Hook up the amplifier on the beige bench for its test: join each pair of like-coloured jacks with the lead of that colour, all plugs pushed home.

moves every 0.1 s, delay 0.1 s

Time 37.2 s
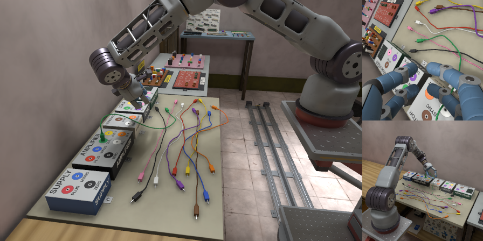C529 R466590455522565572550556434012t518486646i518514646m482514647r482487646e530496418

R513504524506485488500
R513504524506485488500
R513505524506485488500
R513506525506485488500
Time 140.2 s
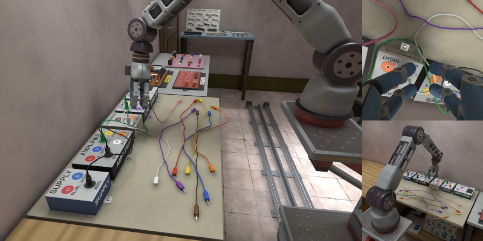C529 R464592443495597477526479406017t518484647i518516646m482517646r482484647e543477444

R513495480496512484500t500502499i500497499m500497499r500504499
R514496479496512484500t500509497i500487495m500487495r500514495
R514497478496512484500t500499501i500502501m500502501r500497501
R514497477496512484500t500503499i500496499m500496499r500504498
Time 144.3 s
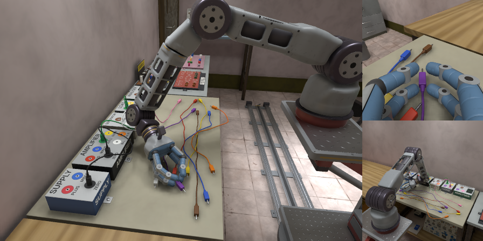C529 R498621380550541424417500445004t518491647i518511646m482512647r482487647e520518428

Rt500505500i500496500m500495500r500507499
Ri500496500m500495500r500507499
Ri500495500m500499500r500505499
Rt500504498i500495498m500494498r500508497
Rt500515492i500480489m500479489r500524488
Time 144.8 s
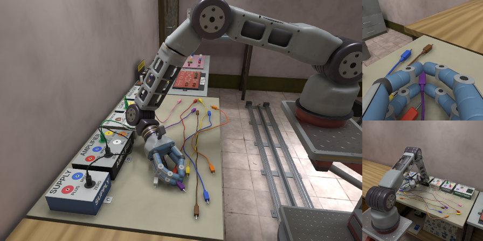C529 R498621380551541424417500445000t518494647i518508647m482509647r482489648e520518428

Rt500510495i500488493m500486493r500517492
Rt500511495i500486493m500485492r500519491
R500499499504500503500t500523486i500469480m500468479r500535477
R501497498507500505500t500533476i500456464m500455463r500548461
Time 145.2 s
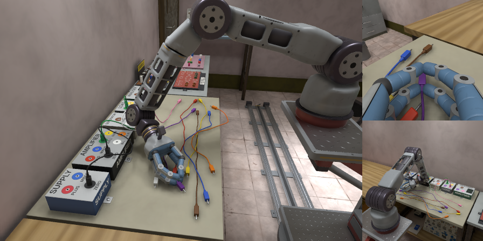C529 R498621380550542425417500445000t518497646i518507646m482507646r482490647e520516428

R501497498508500506500t500533475i500456463m500455462r500548460
R501499499507500504500r500547461
R501500499505500503500t500532476
R500500499
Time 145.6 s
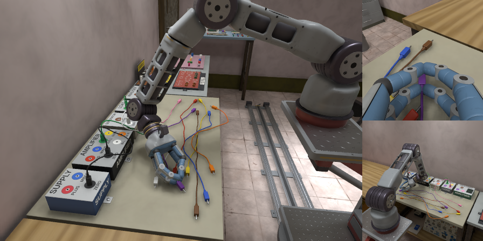C529 R498620380547552429417500445000t518498645i518506646m482507646r482491647e523510426

R500497499502500502500
R500494500502500502500
R501489501502500501500
R501485504
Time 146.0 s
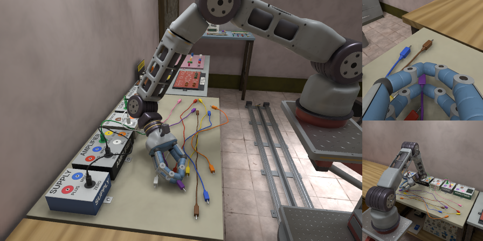C529 R499618380546555430417500445000t518498645i518506646m482507646r482491647e524506425

R501478510503501501500
R500473517505502502500
R498468526508502502500
R495468535510503502500
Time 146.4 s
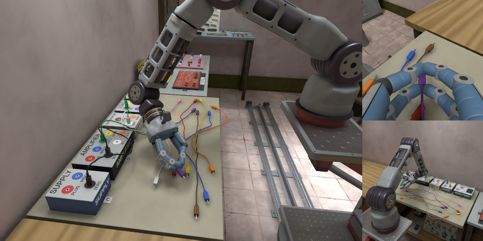C529 R498608386543561433415502447000t518498645i518506646m482507646r482491647e529495429

R493469543513504503500
R491472547514505504500
R490475549515505504500
R489478550515505504500
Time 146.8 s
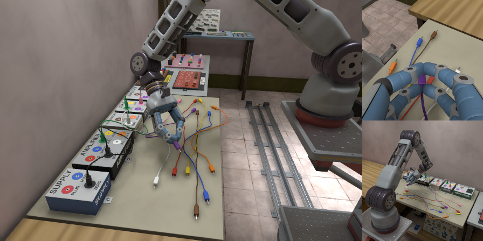C529 R495597405535574443412507454000t518498645i518506646m482507646r482491647e538482436

R488481550515505504500
R486483551516505504500
R485486551517505504500
R484487550518505505500
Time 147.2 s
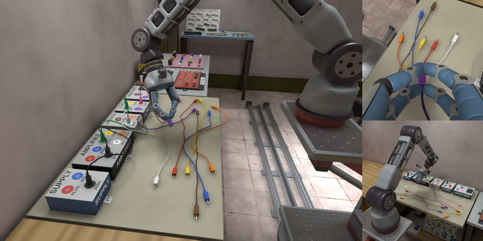C529 R489590427527587459408511463000t518498645i518506646m482507646r482491647e544475442

R483490549518506505500
R482491547518506505500
R482494545519506505500
R481495542519506505500
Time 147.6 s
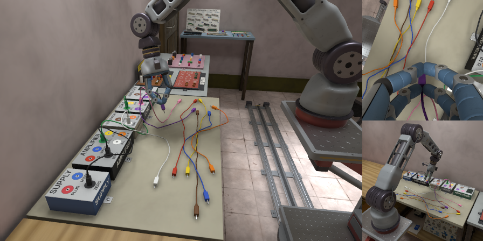C529 R482586447518596480404512474000t518498645i518506646m482507646r482491647e547472444

R481498538519506505500
R480500536519506505500
R480501532519506505500
R480503529518506505500
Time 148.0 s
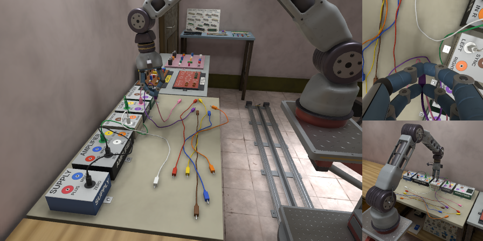C529 R473586463510599504402511485000t518498645i518506646m482507646r482491647e546474445

R480505525518506505500
R479507521519506505500
R478509516519506505500
R479509513518505505500
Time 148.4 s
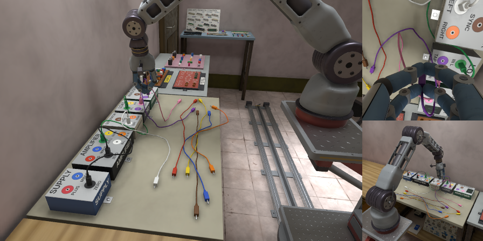C529 R465588473505596528400506496000t518498645i518506646m482507646r482491647e541479442

R480510507516505505500
R482509503514504504500
R484509499510503503500
R487508498506502502500
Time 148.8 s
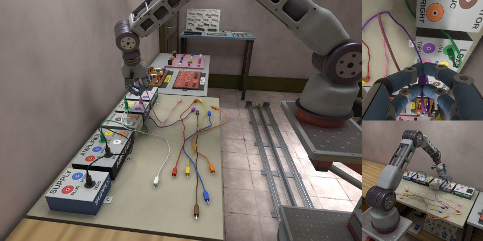C529 R457592475502589546400501503000t518498645i518506646m482507646r482491647e535486438

hold
R497502499
hold
hold
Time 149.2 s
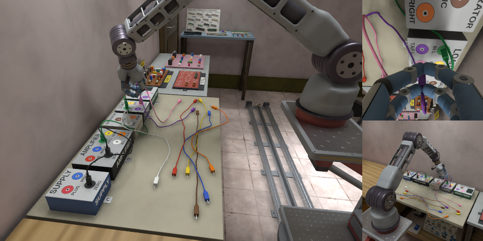C529 R455593475502588548400500504000t518498645i518506646m482507646r482491647e534488437

R500504498
R500509496500500499500
R500514495
R499515497
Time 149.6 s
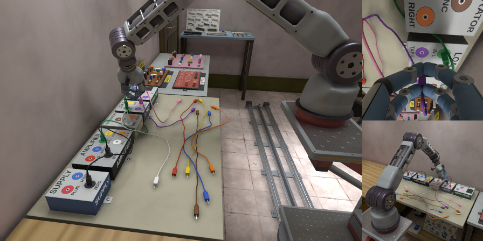C529 R455596473503588548400501504000t518498645i518506646m482507646r482491647e533490437

R499514498
R500513498
R501510499
R500508500
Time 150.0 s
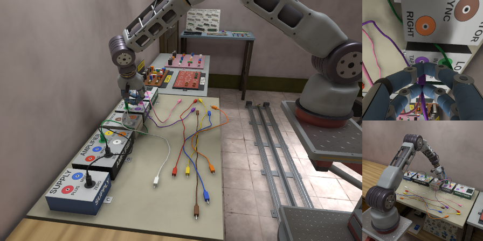C529 R455601473503588548400501504000t518498645i518506646m482507646r482491647e531492437

R500506500500501500500
R500506500
R500507500
R500508500
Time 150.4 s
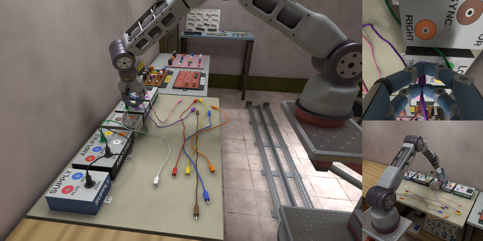C529 R455603473503588548400501505000t518498645i518506646m482507646r482491647e530494437

hold
hold
hold
R500503501
R500499501
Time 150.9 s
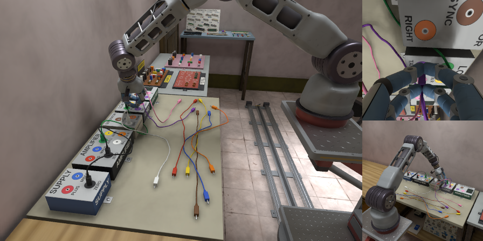C529 R455603473503587549400501505000t518498645i518506646m482507646r482491647e530494436

R500497502
R500497503
R500500503
R500504502
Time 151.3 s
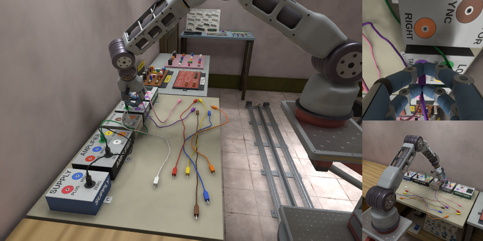C529 R455602473503588548400501505000t518498645i518506646m482507646r482491647e530494437

R501507500
R501508500
hold
hold
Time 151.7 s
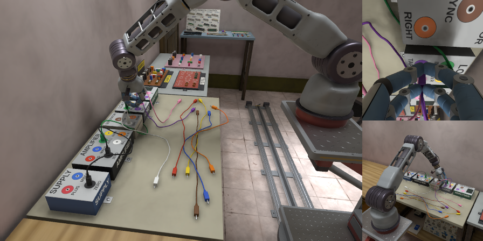C529 R455603474503587548400500505000t518498645i518506646m482507646r482491647e530494437

R500503500
R500499500
R500497497
R500497494
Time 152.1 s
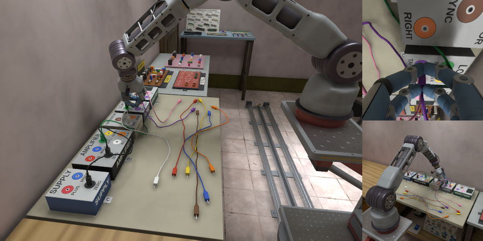C529 R455603474503588548400501505000t518498645i518506646m482507646r482491647e530494437

R500500494
R500504498
R500507500
R500508500
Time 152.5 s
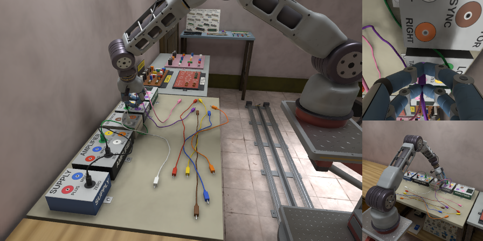C529 R455603472503588548400501505000t518498645i518506646m482507646r482491647e530494436

hold
hold
hold
R500506500
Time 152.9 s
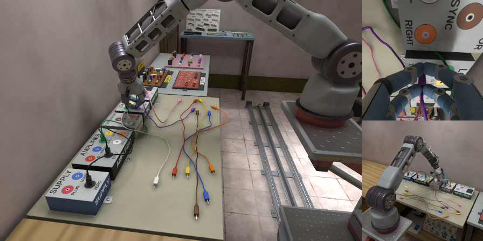C529 R455604472503588548400501505000t518498645i518506646m482507646r482491647e530495436

R500509501
R501511501
R501511501
R501513501
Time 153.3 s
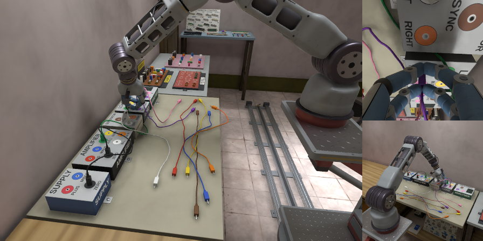C529 R455606472503587549400501505000t518498645i518506646m482507646r482491647e529495436

R501515502
R501515502
R501513501
R502513500
R502513499
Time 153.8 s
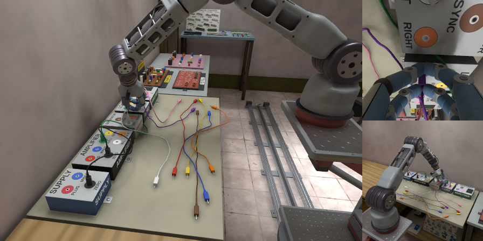C529 R455607472503587549400501505000t518498645i518506646m482507646r482491647e529496436

R501513499
hold
R501513501
R501512503
R501508502
R500504501
R500503500
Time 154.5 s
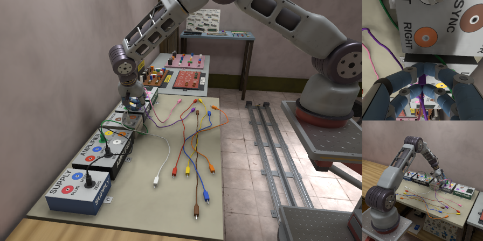C529 R455607472503587549400501505000t518498645i518506646m482507646r482491647e529496436

hold
hold
Rt500528479i500460468m500459467r500544466
R500502500t500512491i500477486m500476485r500526484
R500501500t500492499i500502498m500501498r500501497
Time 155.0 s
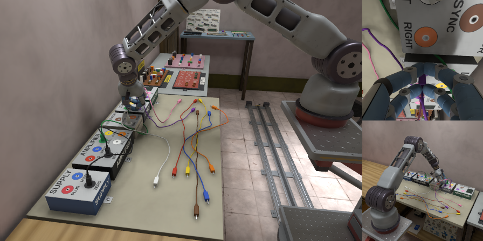C529 R455607472503588548400501505000t518497645i518506645m482507646r482491647e529496436

Rt500485501i500512501m500511500r500491500
R500499501m500513501r500489501
R500496500r500490501
R500490499m500504501r500496501
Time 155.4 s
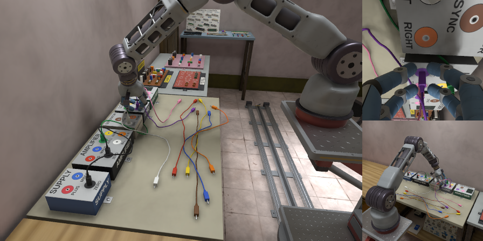C529 R455606472503588548400501505018t518483646i518517646m482518646r482482647e529495436

R500484497
R500479494495500500500m500499500r500501500
R501479490490500500500
R503481486485500500500
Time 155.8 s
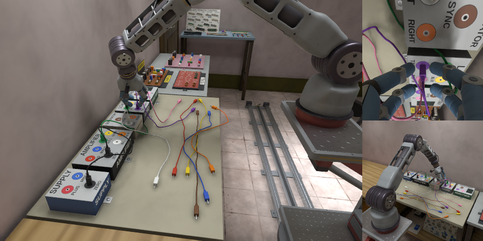C529 R455599470503591542400501505020t518482646i518518646m482519647r482481647e532490437

R505483482482500501500
R505485479481500501500
R506486477480500501500t500501500i500499500m500498500r500502500
R507489474480500500500t500502500
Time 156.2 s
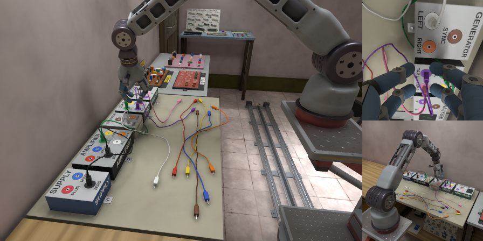C529 R457593461502598518400501504020t518482646i518518646m482518647r482482647e537483440

R508490473480500501500t500509497i500487495m500487495r500514495
R509494470480499501500t500501500i500499500m500498500r500502500
R510495470480500501500t500500501i500500501m500499500r500501500
R510496469480500500500t500510496i500486495m500485494r500515494
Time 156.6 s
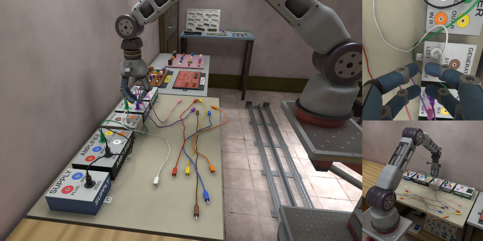C529 R461590448500600490400501503012t518486646i518514645m482513646r482487646e541479442

R511498468479500500500t500499501i500501501m500501501r500499501
R512499466479500501500t500504499i500495498m500495498r500505498
R513501464480500501500t500494503i500508503m500507503r500493503
R513502463480500500500t500497501
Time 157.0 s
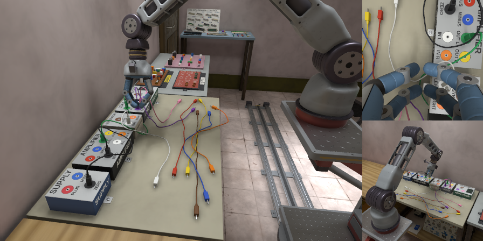C529 R466589433499593463400501503004t518489645i518509644m482508644r482492644e543477443

R513504463480500500500
R514506462480500501500r500497501
R515508461480500501500
R515510461479500500500m500501500
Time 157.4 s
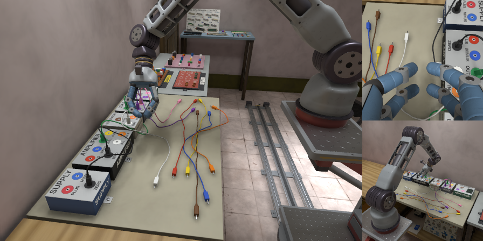C529 R471591417499579439400501503012t518486646i518514646m482513646r482486647e542478443

R515512461479500500500
R515515460480500501500
R515518460480500501500
R514521463480500501500
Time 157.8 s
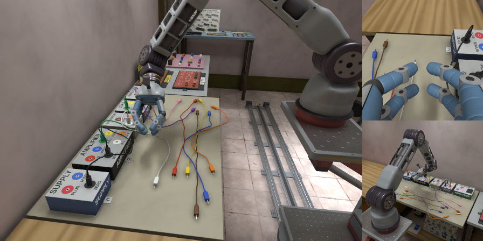C529 R477596400498559419400501502012t518486646i518514646m482514646r482486647e536485442

R513524466481500501500
R511526472483500501500
R508527479485500500500
R505525489489500500500
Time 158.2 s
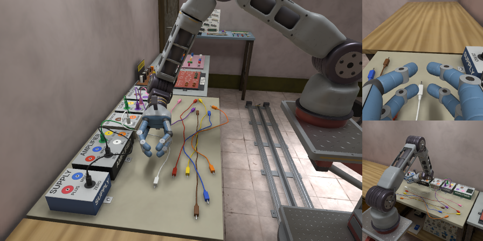C529 R482605388498538408400500502012t518486646i518514646m482514646r482486647e528499440

R503521495492500500500
R501513498495500501500
hold
R500500500500500500500
